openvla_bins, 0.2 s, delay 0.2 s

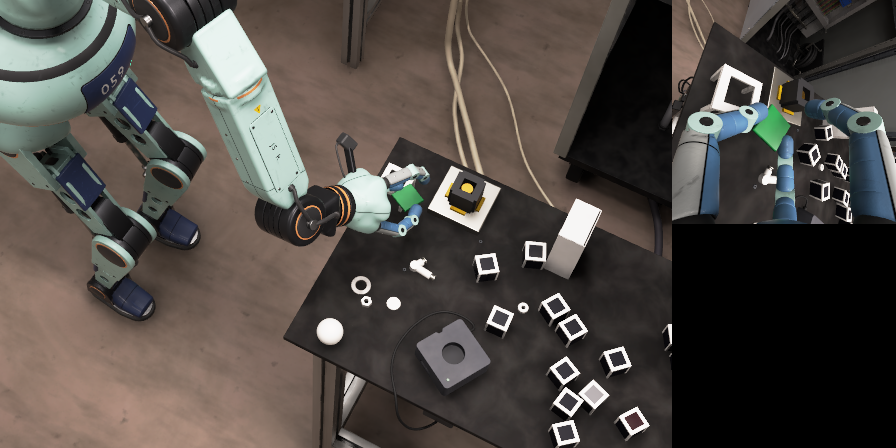R 112 -48 1710, 70 -14 71, 69 38 -61, 41, tips 0 -27 146, 28 16 147, -22 15 147. Base. Camera 1594, 2 -45 -90

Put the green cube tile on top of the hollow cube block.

139 123 126 127 140 153 47 128 128 128 128 128 128 128 128 128 128 128 128
